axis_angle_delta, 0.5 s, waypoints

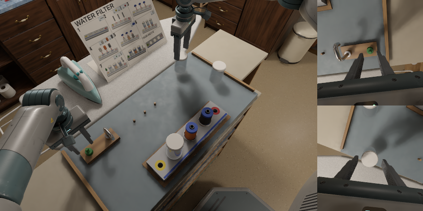R 738 -260 128, 0 0 -100, -24 97 0, 76. L 688 304 102, 0 0 -100, 0 100 0, 43. Base. Camera 304 285 738, 41 -37 -83, -70 -71 -3

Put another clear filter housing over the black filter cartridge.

right position: 0.0 -0.1 -3.8
left position: 0.0 0.0 0.0
base: 0.0 0.0 0.0
